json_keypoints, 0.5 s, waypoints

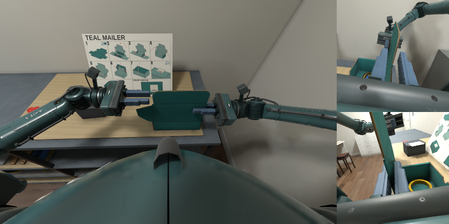R 389 -99 165, 1 100 1, 100 -1 7, 8. L 385 71 225, 0 -100 0, -100 0 -7, 20. Base. Head 0 52. Camera 105 0 510, 62 0 -79, 0 -100 0
{"right": {"points": [388.5, -218.9, 163.8, 375.6, -98.8, 163.7, 403.2, -99.0, 165.6]}, "left": {"points": [385.2, 190.6, 224.9, 365.3, 70.6, 224.0, 405.0, 70.6, 226.9]}, "base": [0.0, 0.0, 0.000], "head": [0.000, 0.906]}

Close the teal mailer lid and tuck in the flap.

{"right": {"points": [388.3, -219.1, 163.4, 378.9, -99.1, 163.7, 399.3, -99.2, 165.1]}, "left": {"points": [389.9, 224.8, 154.5, 380.4, 104.8, 154.5, 400.4, 104.8, 155.9]}}
